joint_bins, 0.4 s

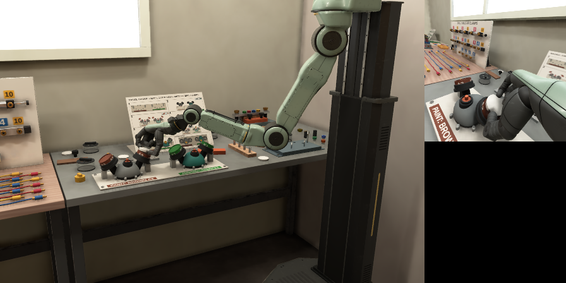R joints 34 20 89 -6 -53 38, 683 -382 86, 50 0 -87, 41 -88 23, 24, tips 23 25 129, 23 84 130, 8 52 88, -14 49 78. Torso joints 630. Base. Camera 1129 1110 568, -44 -86 -27, -89 46 0

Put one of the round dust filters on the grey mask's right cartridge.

128 128 128 128 128 128 62 127 126 129 127 131 128 128 128 128 128 128 128 128 128 128 128
